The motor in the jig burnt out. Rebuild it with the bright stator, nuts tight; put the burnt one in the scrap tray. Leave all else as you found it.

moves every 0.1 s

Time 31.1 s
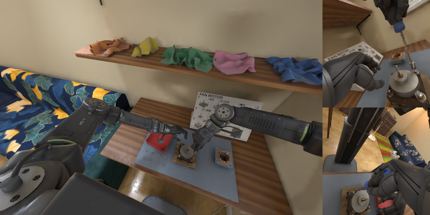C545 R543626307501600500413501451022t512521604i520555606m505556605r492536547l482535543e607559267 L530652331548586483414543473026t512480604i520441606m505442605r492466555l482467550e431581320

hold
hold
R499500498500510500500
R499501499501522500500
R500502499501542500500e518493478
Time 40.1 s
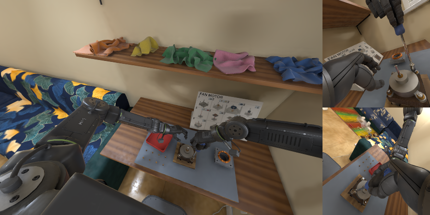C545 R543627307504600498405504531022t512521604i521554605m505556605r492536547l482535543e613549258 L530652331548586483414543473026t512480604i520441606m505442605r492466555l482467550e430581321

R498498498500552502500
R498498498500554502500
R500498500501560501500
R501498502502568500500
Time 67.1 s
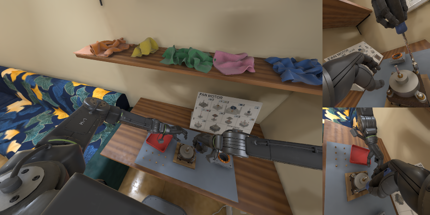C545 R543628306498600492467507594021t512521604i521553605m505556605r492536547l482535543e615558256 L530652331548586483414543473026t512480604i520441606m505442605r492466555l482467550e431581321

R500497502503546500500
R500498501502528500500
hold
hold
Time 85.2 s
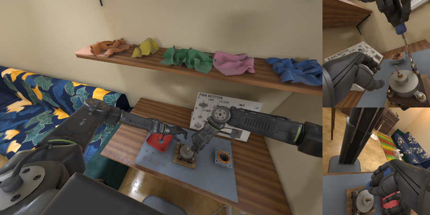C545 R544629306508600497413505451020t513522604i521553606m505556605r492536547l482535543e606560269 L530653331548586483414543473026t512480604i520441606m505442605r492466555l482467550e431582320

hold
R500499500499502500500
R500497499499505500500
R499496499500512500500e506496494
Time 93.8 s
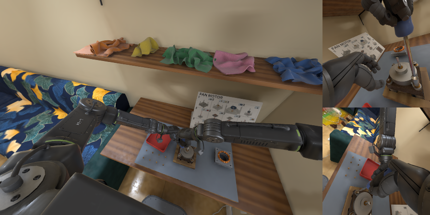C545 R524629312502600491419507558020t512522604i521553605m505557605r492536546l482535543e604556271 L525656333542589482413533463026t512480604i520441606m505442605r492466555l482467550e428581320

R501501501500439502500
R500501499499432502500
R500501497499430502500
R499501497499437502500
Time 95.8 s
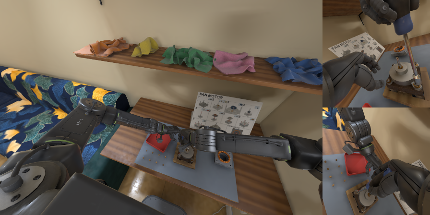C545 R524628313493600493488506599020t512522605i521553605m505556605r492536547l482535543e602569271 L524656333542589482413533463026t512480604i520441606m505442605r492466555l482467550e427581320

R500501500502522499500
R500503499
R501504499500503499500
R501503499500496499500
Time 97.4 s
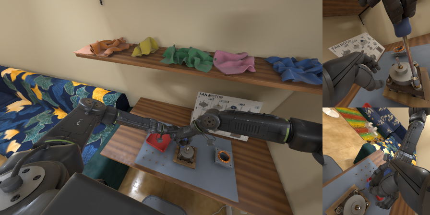C545 R525629312507600494400507501020t513522605i521554605m506556605r492536547l482535543e600560274 L524655333542589482413533463026t512480604i520441606m505442605r492466555l482467550e427581320

R499501498499443502500e471516521
R499498498
R499494498500487501500
R499493498500507500500
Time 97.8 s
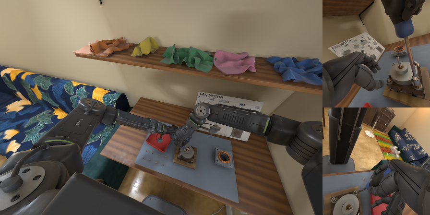C545 R525629312508600496411505455021t513522605i521553605m505556605r492536547l482535543e594564278 L525655333542589482413533462026t512480604i520441606m505442605r492466555l482467550e428581319

R499494498500522500500
R500497499500540500500
R500499500500556500500e526482480
R500499500501561501500
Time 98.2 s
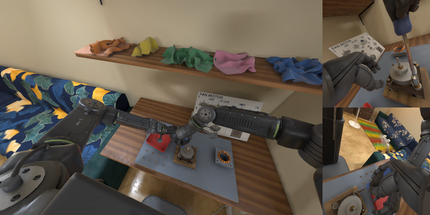C545 R525628312507600494401506490020t513522605i521553605m505556605r492536547l482535543e599561274 L524655333542589482413533462026t512480604i520441606m505442605r492466555l482467550e428581319

R500498500501560501500e512464490
R499498499501556502500
R499498498500554502500
R498498498500554502500
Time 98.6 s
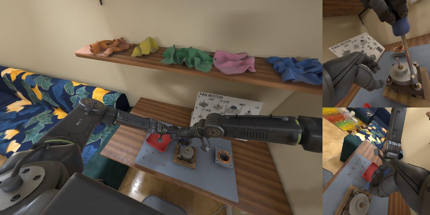C545 R525628312502600492415506553020t513522605i521553605m505556605r492536547l482535543e603551272 L524655333542589482413533463026t512480604i520441606m505442605r492466555l482467550e428581320

R499498499500558502500
R499498502502565501500
R500498503502567501500e487536509
R500497503503560500500e481522516
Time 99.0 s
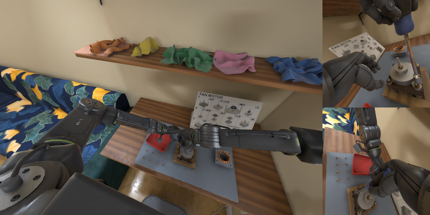C545 R524628312495600492467506594020t513522605i521553605m505556605r492536547l482535543e603561271 L524655333542589482413533462026t512480604i520441606m505442605r492466555l482467550e427581320

R500498501502546500500e480506518
R500498500502527499500
R501499499501513499500
R501499499
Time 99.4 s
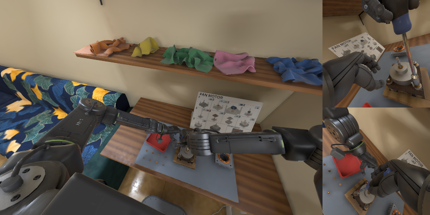C545 R524628313493600496506504600020t513522605i521553605m505556605r492536547l482535543e598563275 L525656333542589482413533462026t512480604i520441606m505442605r492466555l482467550e428581319

hold
hold
R500501499e500497501
R500503499e499495502
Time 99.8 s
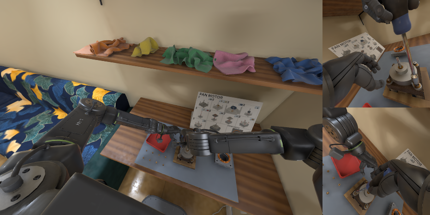C545 R524628313493600496507504600020t513522605i521553605m505556605r492536547l482535543e598563276 L524656333542589482413533462026t512480604i520441606m505442605r492466555l482467550e428581319

R500504499e499495502
R500504498499499500500
R500503498499492500500
R500502498500482500500
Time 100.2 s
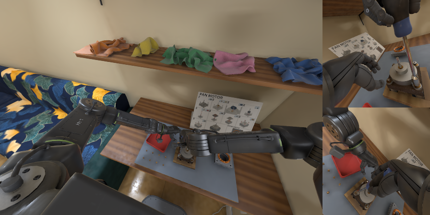C545 R524629313493600495505505600020t513522605i521553605m505556605r492536547l482535543e597562276 L525656333542589482413533462026t512480604i520441606m505442605r492466555l482467550e428581319

R500501498500462500500e515485488
R500500497500444500500e516470487 Le502499501
R500499497499437501500
R500498496499438501500e494448502
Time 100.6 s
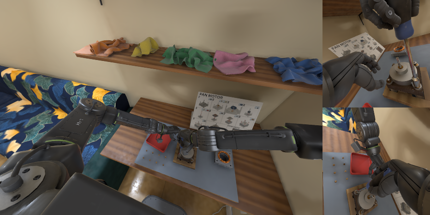C545 R524630312497600492456506589020t513522605i521554605m505557605r492536547l482535543e601555273 L524656333542589482413533463026t512480604i520441606m505442605r492466555l482467550e428581319

R500498497499443502500
R501497500501452501500m500492497e473453514
R501497503502461501500
R500497502501466501500e511529496
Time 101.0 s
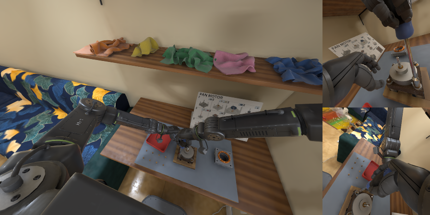C545 R525630312502600491414506550020t513522605i521553605m505557605r492536547l482535543e596540276 L525656333542589482413533463026t512480604i520441606m505442605r492466555l482467550e428581319

R500497498500466501500
R501498497499459501500
R502499497500446501500
R500499497500438501500e484537513
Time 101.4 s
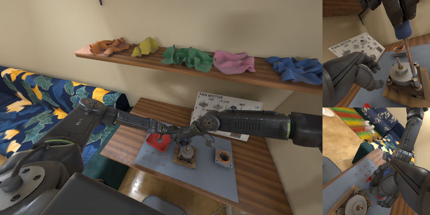C545 R525630312506600492401507509020t513522605i521553605m506556605r492536547l482535543e599554275 L524656333542589482413533463026t512480604i520441606m505442605r492466555l482467550e427581320

R499498497500440502500
R499497498500455501500
R499495498500477501500
R500494498500498500500t500511497i499498500m499494498
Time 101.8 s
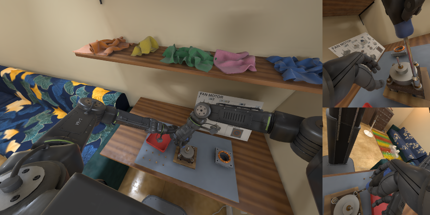C545 R525628311507600496410505456020t513521605i521553605m506555605r492536547l482535543e593560279 L525655333542589482413533462026t512480604i520441606m505442605r492466555l482467550e427580319

R500494498500514500500e507493495
R500495499501530500500e514488490
R500498500501549500500e521479485
R500499500500559500500
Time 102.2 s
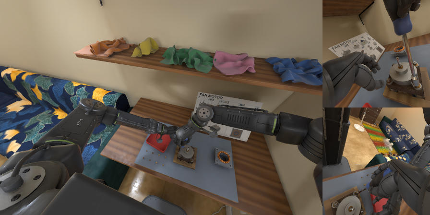C545 R525629312507600494402506481020t512522605i520553605m505556605r492536547l482535543e597558277 L524656333542589482413533463026t512480604i520441606m505442605r492466555l482467550e428581319

R500499500500558501500
R499498500501552501500
R499498499501546501500e494463500
R498498497500545501500e506493494
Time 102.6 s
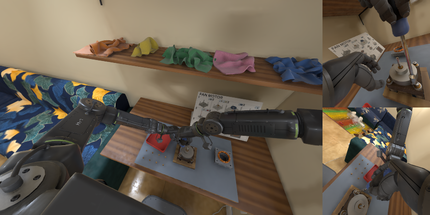C545 R525628313503600492409506542020t512522605i520553605m505556605r492536547l482535543e599545274 L524656333542589482413533463026t512480604i520441606m505442605r492466555l482467550e427581320

R498498497500547502500e516530488
R499499499500551501500
R501498502502559501500
R502498503502566500500
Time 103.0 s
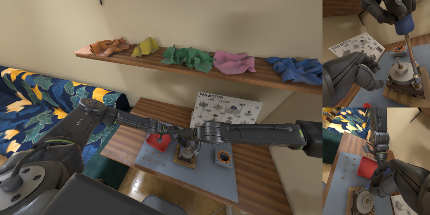C545 R524628312498599490444507583020t512522605i520553605m505556605r492536547l482535543e603555271 L524656333542589482413533463026t512480604i520441606m505442605r492466555l482467550e427581320

R501497503503562501500
R500498502502552500500
R500500501502534500500e485516511
R500502499
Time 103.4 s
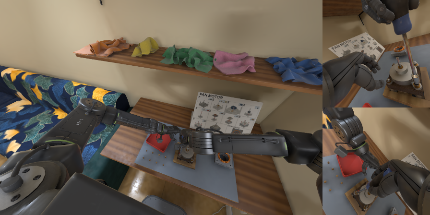C545 R524628313492600495501505600020t512522605i520553605m505556605r492536547l482535543e600566274 L525656333542589482413533462026t512480604i520441606m505442605r492466555l482467550e428581319

R500504499
R500504498
R500503498500493499500
R500502498500484500500
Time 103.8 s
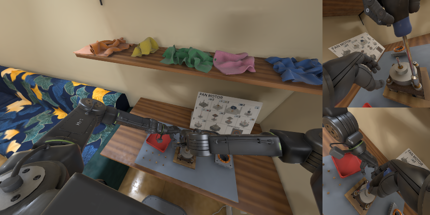C545 R524629313492600496506504600020t512522605i520553605m505556605r492536547l482535543e599566275 L524656333542589482413533463026t512480604i520441606m505442605r492466555l482467550e428581320

R500502498499464500500e515483489
R500503498499445500500
R501503497499435500500
R501502496500434501500e501452500
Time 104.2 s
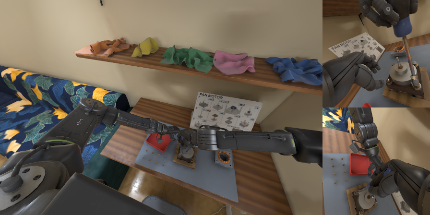C545 R524629313497600492457506590020t513523604i520553605m505556605r492536546l482535543e603559272 L525656333542589482413533463026t512480604i520441606m505442605r492466555l482467550e428581320

R501502497500439501500e490451508
R502502500501446501500e490473508
R501502502501451501500e496510504
R501502501500452501500
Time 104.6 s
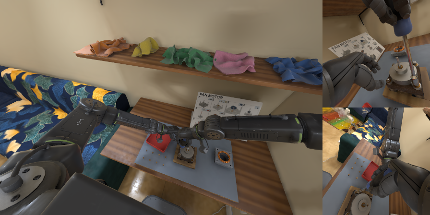C545 R525629312503600492412506547020t513523604i520553605m505556605r492536546l482535543e602549273 L525656333542589482413533462026t512480604i520441606m505442605r492466555l482467550e428581320

R501502498499444501500t499509498i499497499
R502502497499435501500
R500502497499435502500
R500501498499442502500
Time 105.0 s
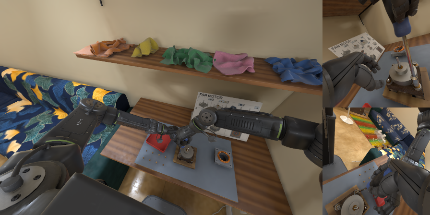C545 R525629312508600494402507484020t513522604i520553605m505556605r492536546l482535543e598561276 L524656333542589482413533463026t512480604i520441606m505442605r492466555l482467550e428581320

R499499499499463502500
R499497499500485501500
R499496498500506501500e503495499
R499496498501520500500
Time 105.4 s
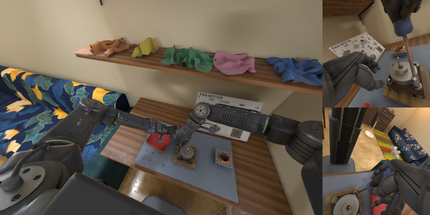C545 R525629312508600496410505457020t512522605i520553605m505556605r492536546l482535543e594563278 L525656333542589482413533462026t512480604i520441606m505442605r492466555l482467550e428581319

R500496499501538500500
R500498500501554500500
R500498500500561501500e522474483
R499498499500560501500
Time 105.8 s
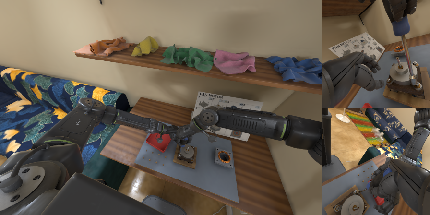C545 R525628312506600493400507507020t512522605i520553605m505556605r492536546l482535543e601557274 L524655333542589482413533462026t512480604i520441606m505442605r492466555l482467550e427581319

R499498499500556502500e507469493
R498498498500554502500
R498498498501553502500
R498498500501556501500
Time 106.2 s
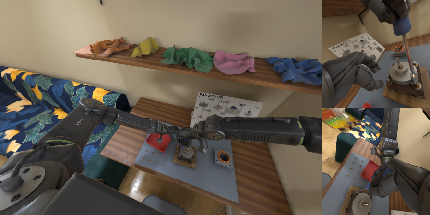C545 R525628312501600490423507563020t512522604i520553605m505556605r492536546l482535543e603551271 L525656333542589482413533463026t512480604i520441606m505442605r492466555l482467550e428581319

R500498502502562501500
R500498503502567501500e490538507
R501498503502562501500e483528513
R500498502502550500500e479512518
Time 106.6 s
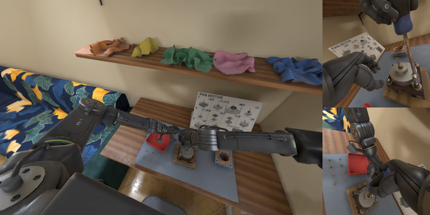C545 R524628313494600493480506598020t512522604i520553605m505556605r492536546l482535543e602562272 L524656333542589482413533463026t512480604i520441606m505442605r492466555l482467550e427581320

R500498500502531500500
R500499499501515499500
Re494497505
hold
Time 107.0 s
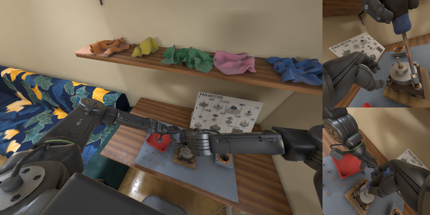C545 R524628313492600496507505600020t512522604i520553605m505556605r492536546l482535543e598563275 L525656333542589482413533463026t512480604i520441606m505442605r492466555l482467550e428581319

hold
hold
hold
R500500499500500501500
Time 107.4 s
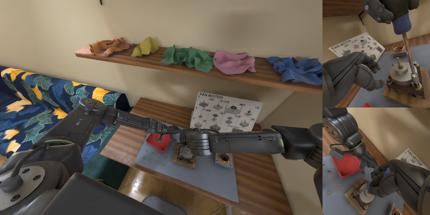C545 R524628313492600496507505600020t512522604i520553605m505556605r492536546l482535543e598562276 L525655333542589482413533462026t512480604i520441606m505442605r492466555l482467550e428581319

R500501499e501496500
R500503499e499497501
R500504499500499501500e501497500
R500503499500493501500e502497498
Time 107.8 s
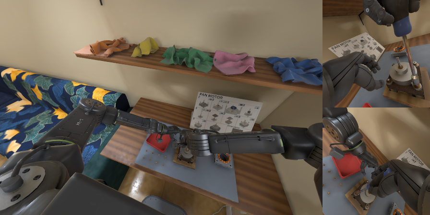C545 R524629313491600496506505600020t512522604i520553605m505556605r492536546l482535543e598562276 L524656333542589482413533463026t512480604i520441606m505442605r492466555l482467550e428581319

R500502499500482500500
R500502498499462500500
R500502497499444500500e515472488 Le502499501
R500502497500439501500
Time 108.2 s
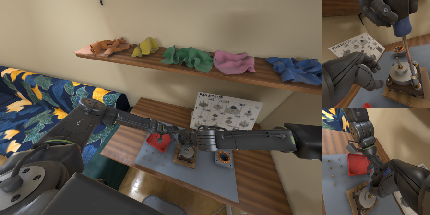C545 R524629313494600492473506596020t512522604i520553605m504556605r492536546l482535543e601557274 L525656333542589482413533463026t512480604i520441606m505442605r492466555l482467550e428581320

R501502497500443501500e496455501
R500502496500449502500
R501501498500455501500e471451515
R501501501501461501500t500510498i500498500m501493497e485483509
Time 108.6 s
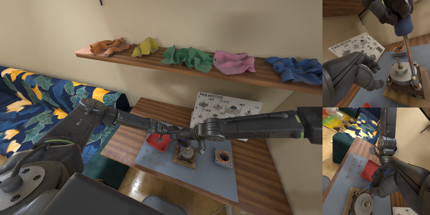C545 R524629312500599489419506559020t511522604i520552605m504556605r491536546l482535543e598542275 L525656333542589482413533463026t512480604i520441606m505442605r492466555l482467550e428581320

R501501502501466501500e504519500
R501501500500467501500e515546495
R502501497499467501500
R503502497499457501500
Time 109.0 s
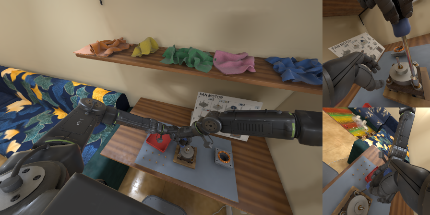C545 R524629312503599491405506530020t512522605i520553606m506556605r492536546l482535543e600549275 L524656333542589482413533463026t512480604i520441606m505442605r492466555l482467550e428581320

R502502497499443501500
R500501497499437501500e477535517
R500501497499442501500
R500499498500461501500
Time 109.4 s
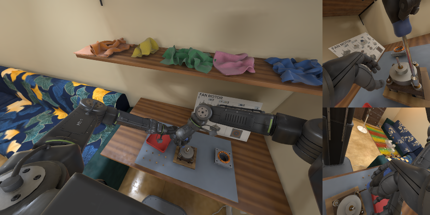C545 R525630312509599494407506463020t512522605i520553606m506556605r492536546l482535543e595561278 L525657333542589482413533463026t512480604i520441606m505442605r492466555l482467550e428581319

R500497498500483501500
R500496497500504500500e501497500
R500495498500519500500e511493493
R500496498500536500500e519486487
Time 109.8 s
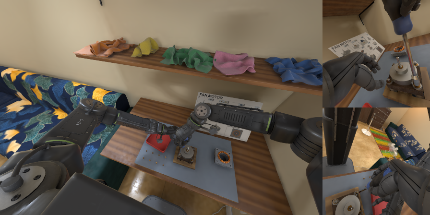C545 R525628312508599494406506466020t512522605i520553606m506556605r492536547l482535543e594560279 L524656333542589482413533463026t512480604i520441606m505442605r492466555l482467550e428581319

R499498499500553500500e523480483
R499498500500559501500
R499498500500556501500
R499498500501550501500e499457497
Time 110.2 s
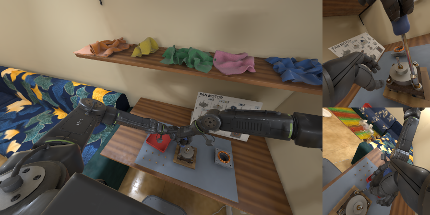C545 R525628312504599490404507527020t512522605i520553606m506556605r492536547l482535543e600553274 L524656333542589482413533463026t512480604i520441606m505442605r492466555l482467550e427581320

R499499499500545501500e495463500
R498499497500544501500e503492496
R498498498500544502500
R499498500501547501500
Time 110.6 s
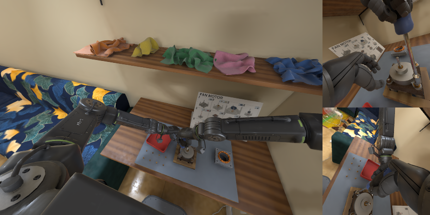C545 R524628312499599489428507569020t512522605i520553606m506556605r492536547l482535543e601547273 L525656333542589482413533463026t512480604i520441606m505442605r492466555l482467550e428581319

R501498502502556501500
R501498503502564500500
R500498503502562500500t501510497i499498499e488531511
R500498502502552500500e481513517
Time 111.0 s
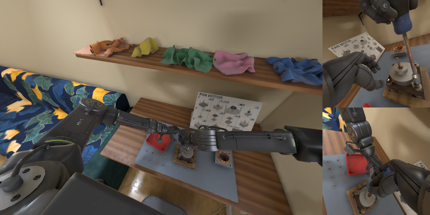C545 R524628313492599492485506599020t512522605i520553606m506556605r492536547l482535543e602560272 L524656333542589482413533463026t512480604i520441606m505442605r492466555l482467550e428581320

R500498501502534500500
hold
hold
hold
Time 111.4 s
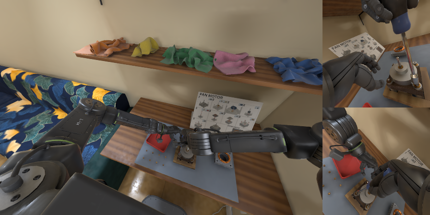C545 R524628313491599496507505600020t512522604i520553605m506556605r492536547l482535543e598561276 L525656333542589482413533463026t512480604i520441606m505442605r492466555l482467550e428581319

hold
hold
R499501499
R499503498
R499505498
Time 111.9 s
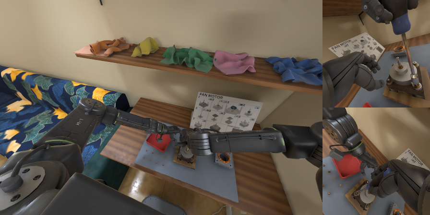C545 R524628313491599496507505600020t512522604i520553605m506556605r492536547l482535543e598561276 L525656333542589482413533462026t512480604i520441606m505442605r492466555l482467550e428581319

R500505498500499500500
R500503498500493500500
R500502498499482500500e508493494
R500502498499462500500e514483489
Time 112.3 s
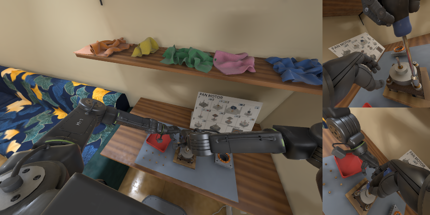C545 R524629313492600495500505600020t512522604i520553605m506556605r492536546l482535543e599561276 L525656333542589482413533463026t512480604i520441606m505442605r492466555l482467550e428581320

R500503497499444500500e513468489
R501502497499440500500
R501502496500445501500
R501502497500451502500
